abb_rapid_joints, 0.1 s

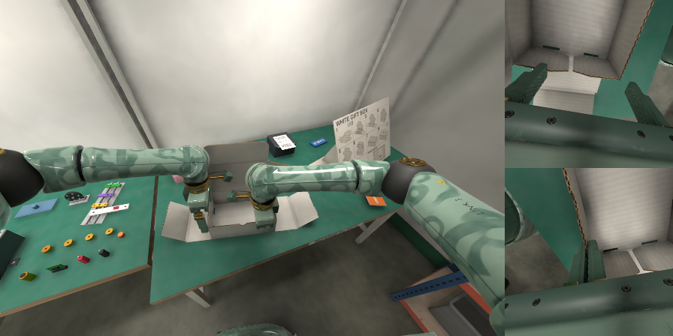R joints 79 23 -94 103 101 -99 20, 413 -55 75, 0 0 -100, 100 4 0, 2. L joints 93 28 -106 96 116 -88 6, 451 119 98, -11 0 -99, -99 -3 11, 110. Torso joints 327. Base. Camera 150 -7 586, 71 -6 -70, -8 -100 0
T_ROB_R: MoveAbsJ [78.8,22.5,-94.4,102.9,101.4,-99.4,20.5], vmax, fine, tool0;
T_ROB_R: g_MoveTo 2.1;
T_ROB_L: MoveAbsJ [92.9,28.4,-106.4,96.5,115.9,-88.5,5.6], vmax, fine, tool0;
T_ROB_L: g_MoveTo 110.0;
Set_torso [326.7];
Set_base [0.0,0.0,0.0];

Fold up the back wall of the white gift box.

T_ROB_R: MoveAbsJ [77.7,22.3,-94.6,101.9,100.1,-98.6,20.2], vmax, fine, tool0;
T_ROB_R: g_MoveTo 0.4;
T_ROB_L: MoveAbsJ [92.2,28.0,-106.5,95.0,118.0,-89.1,4.4], vmax, fine, tool0;
T_ROB_L: g_MoveTo 109.9;
Set_torso [325.7];
Set_base [0.0,-0.1,0.0];
